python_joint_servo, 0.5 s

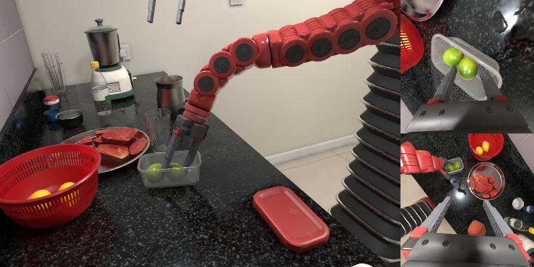R joints 70 31 -34 10 20 -37 141, 688 -235 380, 33 29 -90, 75 -66 6, 80. L joints 6 20 -16 4 -37 -20 135, 765 23 36, 49 11 -87, -85 -18 -50, 52. Torso joints 861. Camera 917 690 462, -29 -85 -44, -93 35 -6
right.servo_j([1.215, 0.536, -0.601, 0.183, 0.353, -0.647, 2.461])
right.gripper.move(0.080)
left.servo_j([0.107, 0.351, -0.286, 0.075, -0.641, -0.344, 2.349])
left.gripper.move(0.052)
torso.move(0.861)

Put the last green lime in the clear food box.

right.servo_j([1.217, 0.536, -0.602, 0.183, 0.352, -0.648, 2.461])
left.servo_j([0.191, 0.278, -0.389, 0.199, -0.778, -0.439, 2.123])
